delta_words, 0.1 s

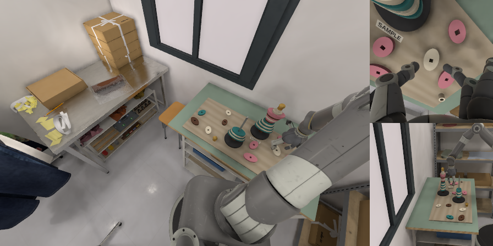R 589 800 359, 0 100 0, 100 0 -4, 59, tips 0 -42 176, 30 125 157, 0 40 178, -30 125 157. Base. Camera 868, 0 83 56, 100 0 0

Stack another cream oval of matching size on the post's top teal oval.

R down 4 away 1 tipaway 0 open 1t500499500i500500500m500500500r500500501 B500500500
